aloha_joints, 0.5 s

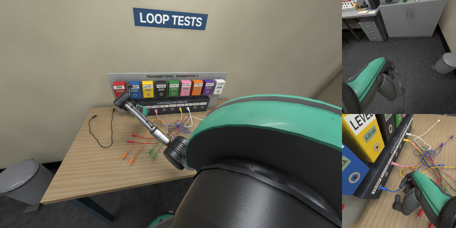R joints 33 14 -4 83 -18 -102 136, 572 -390 85, 59 -10 -80, -58 -74 -33, 11, tips 17 28 106, 17 66 108, 6 43 74, -10 40 67, -22 39 59. L joints 35 103 -45 129 53 -64 131, 422 420 175, 37 -26 -89, -25 -95 18, 9, tips 17 -30 107, 18 -65 107, 7 -43 74, -10 -40 66, -21 -39 59. Torso joints 293. Base. Head -52 37. Camera 87 -68 558, 45 -63 -64, -78 -62 6
[0.609, 1.793, -0.793, 2.253, 0.919, -1.118, 2.289, 0.10, 0.017, -0.030, 0.107, 0.018, -0.065, 0.107, 0.007, -0.043, 0.074, -0.010, -0.040, 0.066, -0.021, -0.039, 0.059, 0.573, 0.241, -0.070, 1.454, -0.315, -1.783, 2.374, 0.12, 0.017, 0.028, 0.106, 0.017, 0.066, 0.108, 0.006, 0.043, 0.074, -0.010, 0.040, 0.067, -0.022, 0.039, 0.059, 0.293, 0.000, 0.000, 0.000, -0.900, 0.644]

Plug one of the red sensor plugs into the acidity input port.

[0.609, 1.793, -0.793, 2.253, 0.919, -1.118, 2.289, 0.10, 0.017, -0.030, 0.107, 0.018, -0.065, 0.108, 0.007, -0.044, 0.073, -0.010, -0.041, 0.066, -0.021, -0.039, 0.059, 0.409, 0.344, -0.150, 1.717, -0.223, -1.750, 2.123, 0.12, 0.017, 0.028, 0.106, 0.017, 0.066, 0.108, 0.006, 0.043, 0.074, -0.010, 0.040, 0.066, -0.021, 0.039, 0.059, 0.293, 0.000, 0.000, 0.000, -0.899, 0.644]
